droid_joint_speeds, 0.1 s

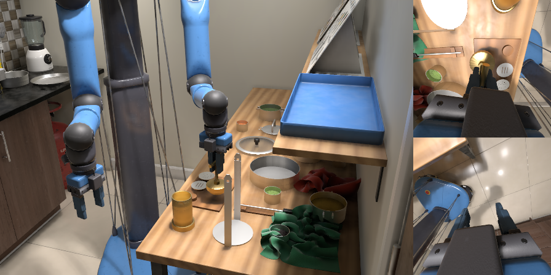R joints 20 -2 103 0 -101 -48, 399 -332 104, 0 0 -100, 47 -88 0, 59. L joints -22 5 99 0 -103 -41, 438 71 127, 2 0 -100, -89 -45 -1, 15. Torso joints 765. Base. Camera 1388 -537 740, -78 47 -41, 53 85 -2

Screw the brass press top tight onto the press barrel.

[-0.01, -0.01, 0.01, 0.00, 0.00, 0.01, 0.38, -0.16, 0.21, 0.06, 0.00, -0.21, 2.06, 1.00, 0.000, 0.000, 0.000, 0.00]
